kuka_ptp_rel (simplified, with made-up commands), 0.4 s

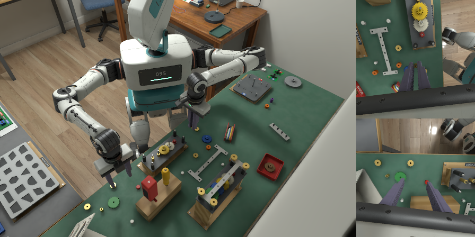R joints 108 34 -99 67 104 -98 8, 562 -249 115, -1 0 -100, -42 91 1, 65. L joints 121 30 -99 107 -62 89 18, 385 95 135, 0 0 -100, -84 -54 0, 11. Torso joints 223. Base. Camera 1070 -160 1029, -63 17 -76, 24 97 2

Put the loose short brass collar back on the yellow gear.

R: PTP_REL {A1 -3.31, A2 -2.08, A3 -3.39, A4 -16.74, A5 -1.10, A6 2.49, A7 20.13}
L: PTP_REL {A1 -1.57, A2 -15.62, A3 0.80, A4 -16.30, A5 0.80, A6 0.38, A7 -0.52}
L: GRIP(0.0)
